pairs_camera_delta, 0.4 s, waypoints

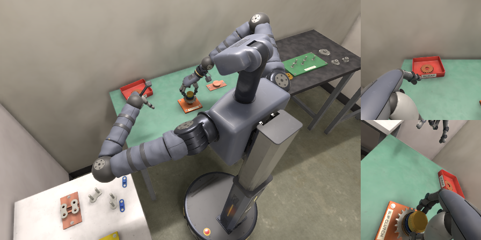R 57 -160 1329, 4 63 77, -99 15 -7, 44, tips 15 17 125, 23 76 126, 6 76 126, -10 40 66, -21 39 59. L -189 -98 1180, 39 23 89, 72 53 -45, 96, tips 15 12 123, 24 -106 124, 6 -106 126, -10 -40 66, -21 -39 59. Base. Camera 1031, -3 -63 -78

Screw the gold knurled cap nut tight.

R: position x=+0 y=+0 z=+0 rotation rx=-1.0 ry=-17.2 rz=-21.1 grip=+1 thumb thumb_x=+0 thumb_y=+0 thumb_z=+0 index index_x=+0 index_y=+0 index_z=+0 middle middle_x=+0 middle_y=+0 middle_z=+0 ring ring_x=+0 ring_y=+0 ring_z=+0 little little_x=+0 little_y=+0 little_z=+0 | L: position x=+0 y=+0 z=+0 thumb thumb_x=+0 thumb_y=+0 thumb_z=+1 index index_x=+0 index_y=+0 index_z=-1 middle middle_x=+0 middle_y=+0 middle_z=+0 ring ring_x=+0 ring_y=+0 ring_z=+0 little little_x=+1 little_y=+0 little_z=+0 | base forward=+0 left=+0 turn_left=+0.0
